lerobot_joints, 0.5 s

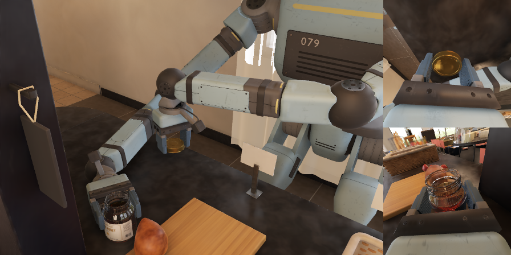R joints 47 24 -43 57 138 -48 85, 800 -183 57, 42 91 0, 91 -42 0, 69. L joints 79 -18 -89 59 -101 88 145, 550 -246 90, 0 0 -100, 93 -37 0, 58. Torso joints 349. Camera 1138 286 583, -68 -54 -49, -62 78 0
{"right_j1.pos": 46.5, "right_j2.pos": 24.3, "right_j3.pos": -43.4, "right_j4.pos": 56.6, "right_j5.pos": 138.4, "right_j6.pos": -47.7, "right_j7.pos": 84.8, "right_grip.pos": 74, "left_j1.pos": 79.0, "left_j2.pos": -17.6, "left_j3.pos": -89.0, "left_j4.pos": 58.8, "left_j5.pos": -101.1, "left_j6.pos": 88.1, "left_j7.pos": 144.9, "left_grip.pos": 61, "t1.pos": 348.7}

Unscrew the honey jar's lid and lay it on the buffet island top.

{"right_j1.pos": 46.6, "right_j2.pos": 24.0, "right_j3.pos": -43.3, "right_j4.pos": 56.3, "right_j5.pos": 138.4, "right_j6.pos": -47.7, "right_j7.pos": 84.5, "right_grip.pos": 59, "left_j1.pos": 74.2, "left_j2.pos": -18.9, "left_j3.pos": -93.2, "left_j4.pos": 56.0, "left_j5.pos": -103.3, "left_j6.pos": 83.4, "left_j7.pos": 136.3, "left_grip.pos": 48, "t1.pos": 349.0}
